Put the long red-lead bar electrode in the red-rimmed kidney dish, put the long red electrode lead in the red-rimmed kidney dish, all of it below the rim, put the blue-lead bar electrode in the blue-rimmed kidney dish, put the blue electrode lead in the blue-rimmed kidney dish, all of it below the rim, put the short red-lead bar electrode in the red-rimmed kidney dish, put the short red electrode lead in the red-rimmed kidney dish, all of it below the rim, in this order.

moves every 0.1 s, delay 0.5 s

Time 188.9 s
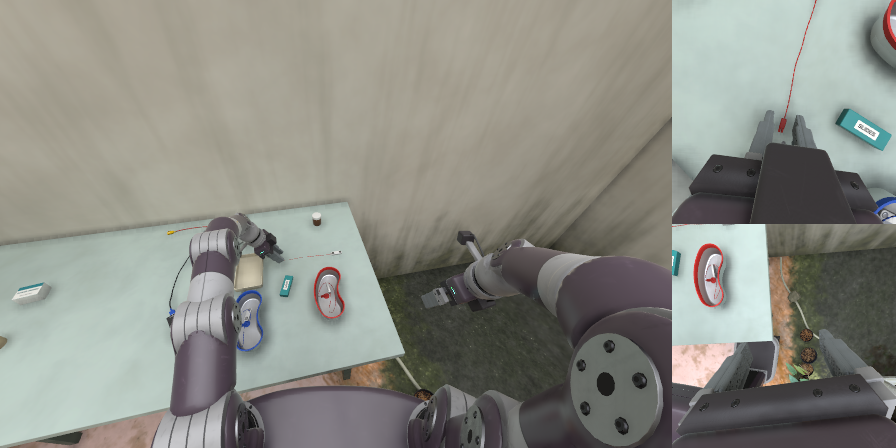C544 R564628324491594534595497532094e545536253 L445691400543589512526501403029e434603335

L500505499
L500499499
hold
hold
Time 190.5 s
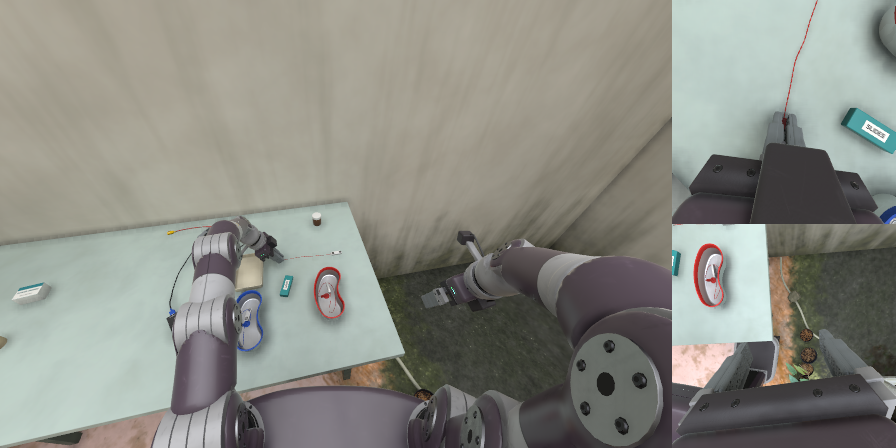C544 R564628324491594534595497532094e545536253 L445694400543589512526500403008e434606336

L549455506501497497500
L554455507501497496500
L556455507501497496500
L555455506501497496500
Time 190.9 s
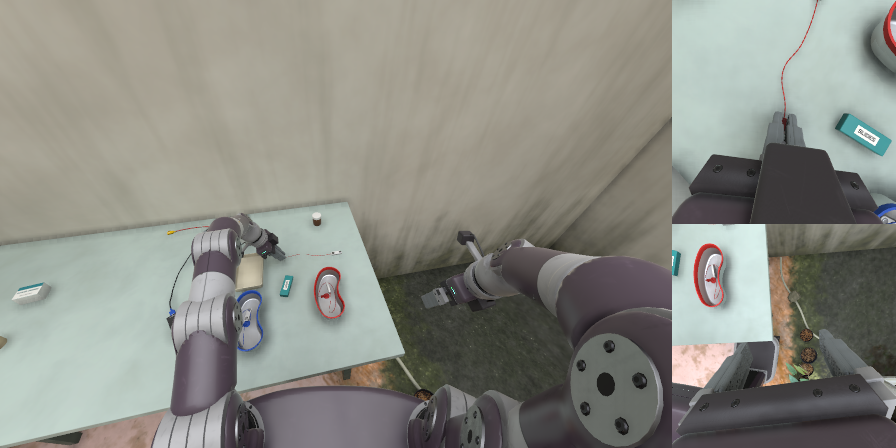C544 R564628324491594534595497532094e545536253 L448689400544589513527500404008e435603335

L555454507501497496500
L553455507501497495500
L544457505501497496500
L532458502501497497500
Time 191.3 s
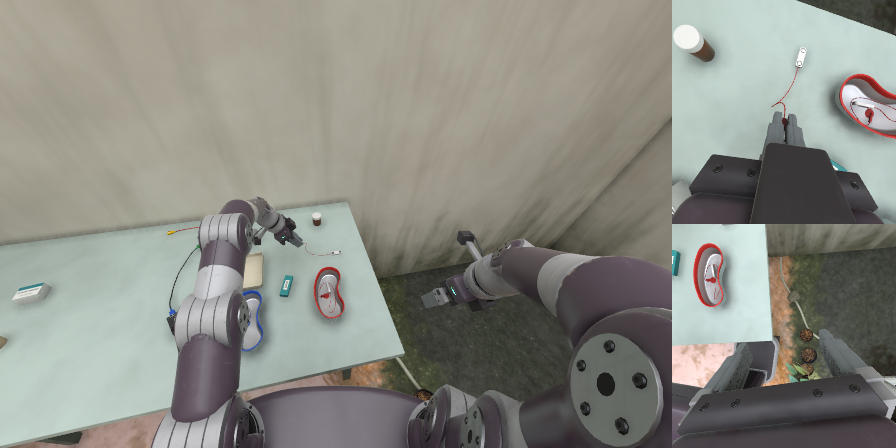C544 R564628324491594534595497532094e544536253 L468671403547587516532501405008e445590334

L517460497501498497500
L506461491501499497500
L499461484501499498500
L497462477500499499500
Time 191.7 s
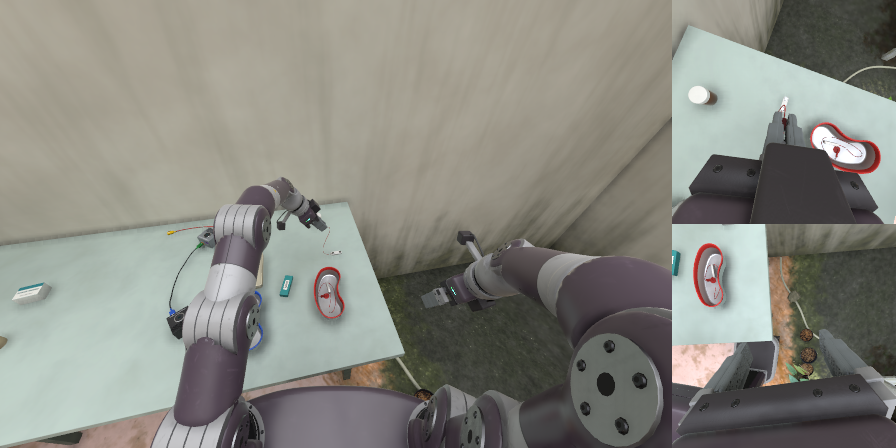C544 R564628324491594534595497532094e544536253 L493651407550584520537500407008e458580330

L497464469499499501500
L497468462
L497478455498501503500
L496488448
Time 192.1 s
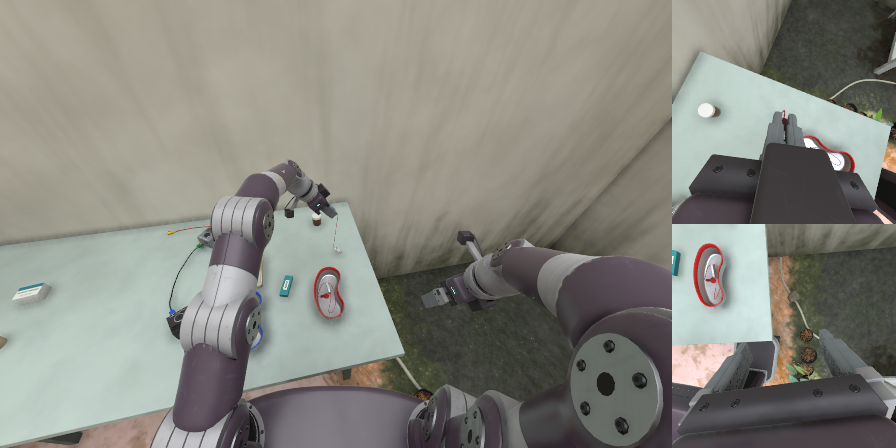C544 R564628324491594534595497532094e544536253 L497636405553582523540500408008e460573326

L495495442498502503500
L495498438498501503500
L495500439497501503500
L495500444497501503500
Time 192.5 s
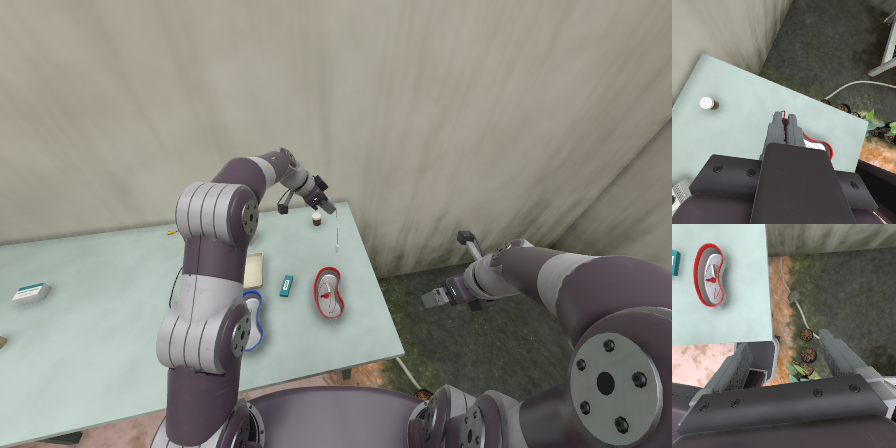C544 R564628324491594534595497532094e544536253 L496622392552582524541501409008e459558314

L496500452498502503500
L497500459498502503500
L497500467
L498500473
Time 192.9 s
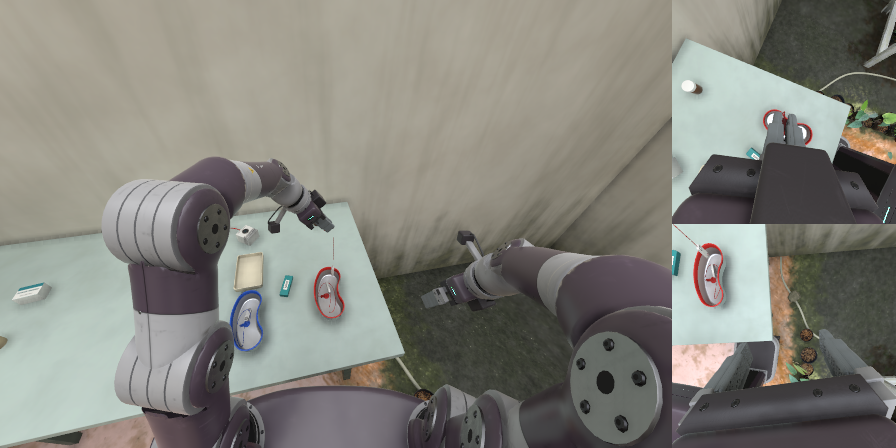C544 R564628324491594534595497532094e545536253 L495620368549584523541501409008e458545295

L498500481499500501500
L499500488
L499500495
hold
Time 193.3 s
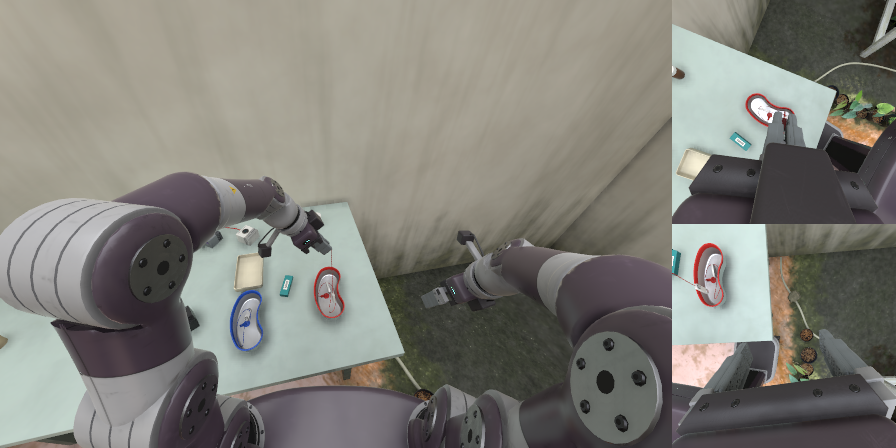C544 R564628324491594534595497532094e545536253 L494620349546586520539501408008e456538279

hold
hold
hold
hold
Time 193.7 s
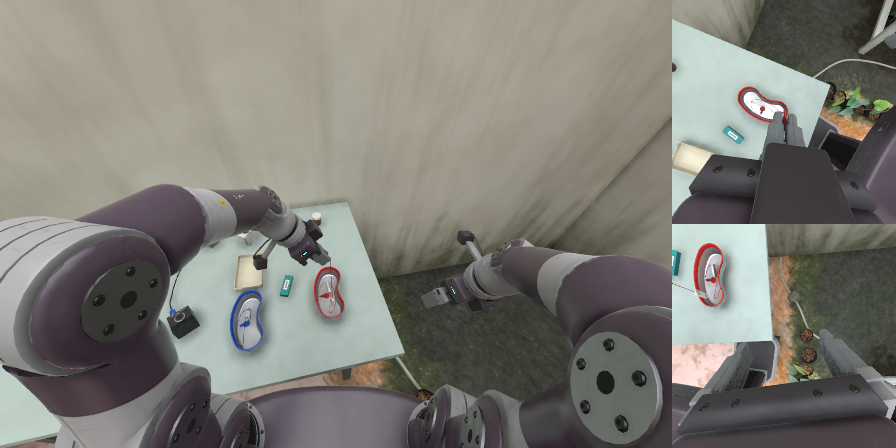C544 R564628324491593534595497532094e545536253 L493620342545587520539500408008e456537272

L500512499500501501500
L500524499499502502500
L500528500499502502500
L498525503500502502500
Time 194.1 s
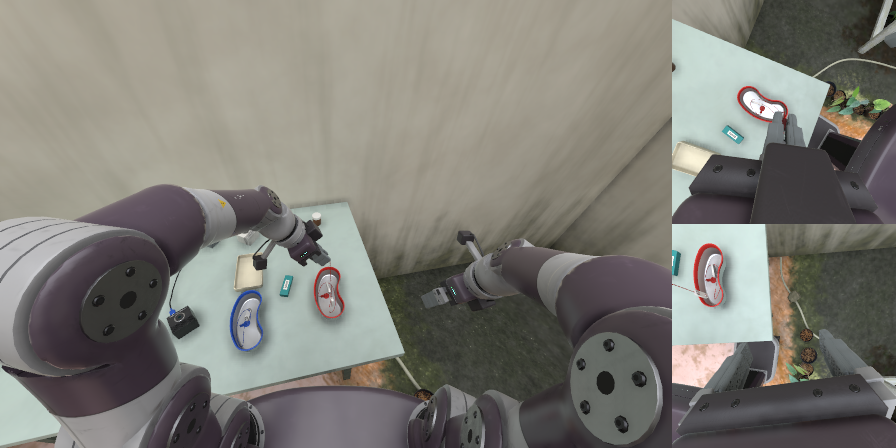C544 R564628324491593534595497532094e545536253 L493620342545587519539500408008e456537272

L493517510
L488508518
L485504525
L485503531
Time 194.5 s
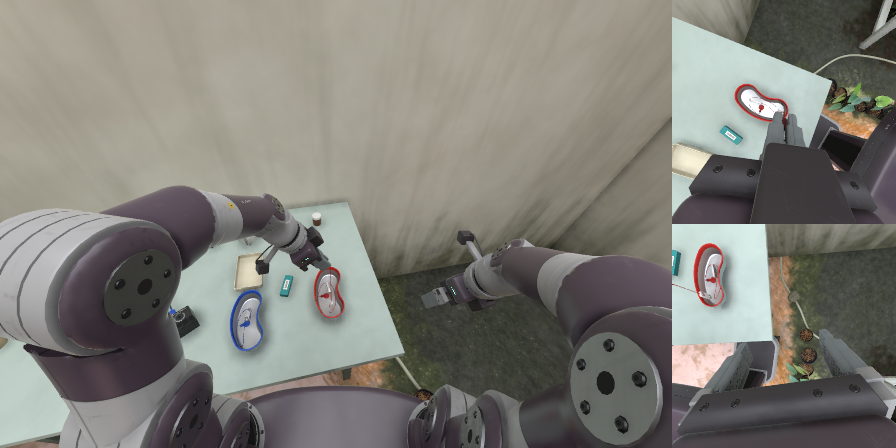C544 R564628324491593534595497532094e545536253 L493628342544588517537500407008e457538276

L487504534500500501500
L488504534
L490505534
L492509531501500500500
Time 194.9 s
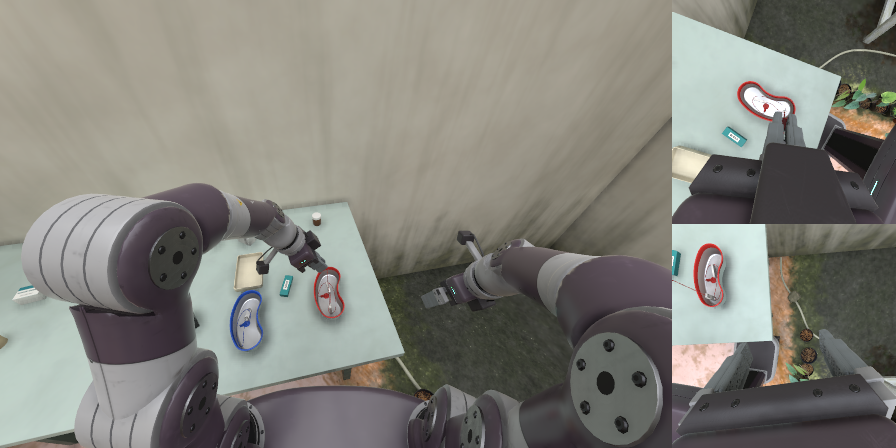C544 R564628324491593534595497532094e544536253 L490633348543589517536500407008e457540283

L496522525500502501500
L499535518500503503500
L500545509500503504500
L502550504500503503500
